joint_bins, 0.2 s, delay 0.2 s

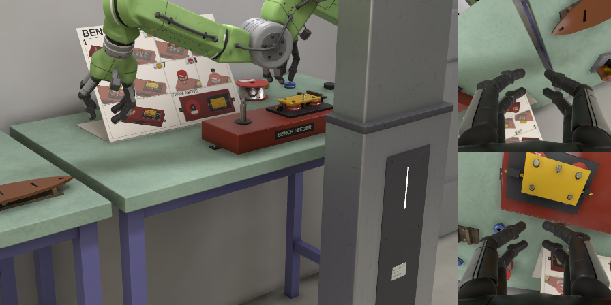R joints -19 -49 80 79 124 143 38, 353 -105 119, -1 -1 -100, -25 97 0, 26, tips 19 -21 147, 18 21 147, -18 21 147, -18 -21 146. L joints 78 -46 72 88 154 134 -57, 243 481 151, 41 4 -91, 42 88 22, 30, tips 18 23 146, 18 -23 146, -18 -23 147, -18 23 147. Torso joints 802. Base. Camera -1075 1152 569, 75 -57 -33, -60 -80 0

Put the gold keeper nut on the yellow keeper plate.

140 156 128 97 132 122 92 53 128 128 128 128 128 128 128 128 128 128 128 128 128 128 128 128 128 128 128 61 128 128 128 128 128 128 128 128 128 128 128 128 128 128 128 128
